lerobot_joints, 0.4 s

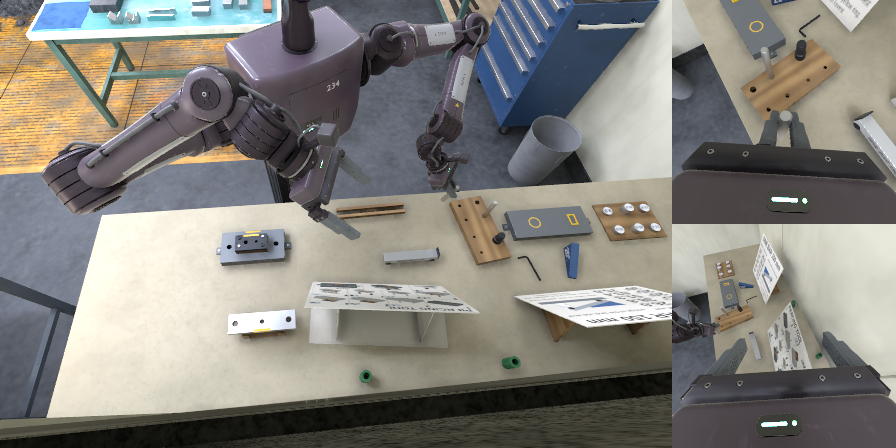R joints 130 66 -80 126 -71 19 -59, 451 -126 1415, 57 49 -65, 69 -72 6, 110. L joints 56 82 -89 132 -52 -62 -32, 396 351 991, 53 35 -78, 45 -89 -9, 15. Torso joints 860. Base. Camera 682 -342 1922, -38 28 -88, 57 82 2
{"right_j1.pos": 130.0, "right_j2.pos": 65.8, "right_j3.pos": -79.5, "right_j4.pos": 125.8, "right_j5.pos": -71.2, "right_j6.pos": 18.8, "right_j7.pos": -58.9, "right_grip.pos": 100, "left_j1.pos": 56.4, "left_j2.pos": 82.0, "left_j3.pos": -89.0, "left_j4.pos": 131.9, "left_j5.pos": -51.5, "left_j6.pos": -62.0, "left_j7.pos": -32.0, "left_grip.pos": 14, "t1.pos": 859.9, "forward.pos": 0.0, "left.pos": 0.0, "turn_left.pos": 0.0}

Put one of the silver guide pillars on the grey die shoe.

{"right_j1.pos": 129.9, "right_j2.pos": 66.0, "right_j3.pos": -79.6, "right_j4.pos": 126.1, "right_j5.pos": -71.0, "right_j6.pos": 18.7, "right_j7.pos": -58.9, "right_grip.pos": 100, "left_j1.pos": 58.9, "left_j2.pos": 72.8, "left_j3.pos": -88.5, "left_j4.pos": 139.4, "left_j5.pos": -66.7, "left_j6.pos": -56.7, "left_j7.pos": -29.9, "left_grip.pos": 0, "t1.pos": 861.3, "forward.pos": 0.0, "left.pos": 0.1, "turn_left.pos": 0.0}
